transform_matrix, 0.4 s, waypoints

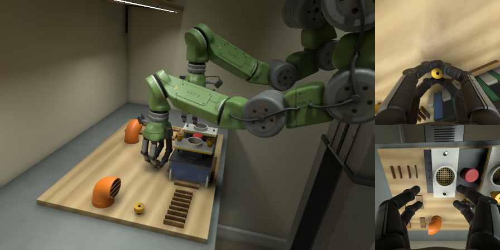R 390 -80 169, -2 -1 -100, 0 100 -1, 72, tips 18 -42 147, 18 46 146, -18 42 146, -18 -42 147. L 471 55 39, 0 0 -100, -50 -87 0, 0, tips 19 3 146, 18 -4 146, -18 -3 145, -18 4 145. Base. Camera 277 735 473, 14 -91 -39, -98 -19 10
right matrix: -1.000 0.000 -0.016 0.390 0.000 1.000 -0.008 -0.080 0.016 -0.008 -1.000 0.169; gripper: 0.072; thumb: 0.018 -0.042 0.147; index: 0.018 0.046 0.146; middle: -0.018 0.042 0.146; ring: -0.018 -0.042 0.147
left matrix: 0.867 -0.498 -0.002 0.471 -0.498 -0.867 -0.001 0.055 -0.001 0.002 -1.000 0.039; gripper: 0.000; thumb: 0.019 0.003 0.146; index: 0.018 -0.004 0.146; middle: -0.018 -0.003 0.145; ring: -0.018 0.004 0.145
base: 0.000 0.000 0.000

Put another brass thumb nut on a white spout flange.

right matrix: -1.000 0.000 -0.016 0.417 0.000 1.000 0.000 -0.139 0.016 0.000 -1.000 0.162; gripper: 0.068; thumb: 0.018 -0.043 0.147; index: 0.018 0.043 0.146
left matrix: 0.867 -0.498 -0.002 0.470 -0.498 -0.867 -0.001 0.055 -0.001 0.002 -1.000 0.077; thumb: 0.019 -0.010 0.139; index: 0.018 0.014 0.137; middle: -0.018 0.013 0.137; ring: -0.018 -0.013 0.136
